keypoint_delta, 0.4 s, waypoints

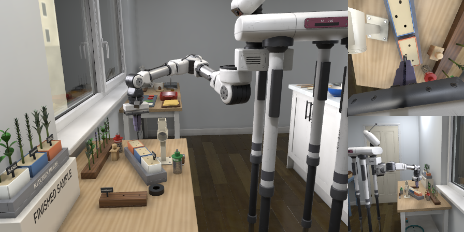R -183 389 1274, 0 100 0, -91 0 -41, 3. Base. Camera 539, -1 25 97, 100 3 0

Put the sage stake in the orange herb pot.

R500505500496499499504499502 B500500500
